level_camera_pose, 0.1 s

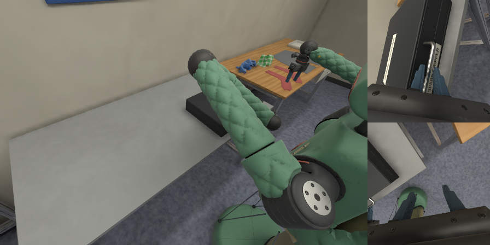R 757 531 1012, 0 100 0, 94 0 33, 61. L 454 699 795, -17 57 80, 39 79 -48, 19. Base. Camera 772, 3 69 72, 100 -4 0
R689633503500600500594500533061 L614675449483557580539579452019 B500500500

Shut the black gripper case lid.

L614673446483557580539579452023
